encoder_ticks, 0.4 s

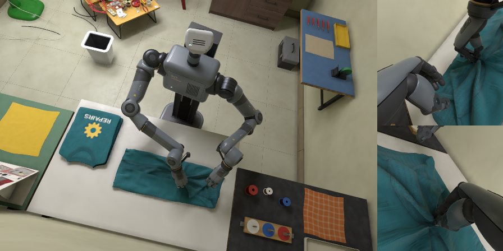R joints 71 17 -81 81 46 -49 47, 579 184 41, 1 2 -100, 72 70 2, 0, tips 15 39 124, 24 49 124, 6 51 126, -13 47 121. L joints -5 54 5 128 52 -68 11, 517 331 127, 10 -3 -99, -95 30 -11, 27, tips 17 -25 124, 25 -68 125, 6 -68 125, -14 -68 121. Torso joints 623. Base. Camera 781 128 1324, -40 -2 -92, -35 93 13
2852,2244,1124,2969,2566,1495,2583,0,15,39,124,24,49,124,6,51,126,-13,47,121,1994,2660,2101,3504,2638,1272,2170,27,17,-25,124,25,-68,125,6,-68,125,-14,-68,121,623,0,0,2048

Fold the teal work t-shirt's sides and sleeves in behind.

2841,2247,1120,2986,2546,1491,2599,0,24,83,99,22,24,111,6,35,117,-12,47,121,1994,2660,2101,3504,2638,1272,2170,26,17,-25,124,25,-68,125,6,-68,125,-14,-68,121,623,0,0,2048
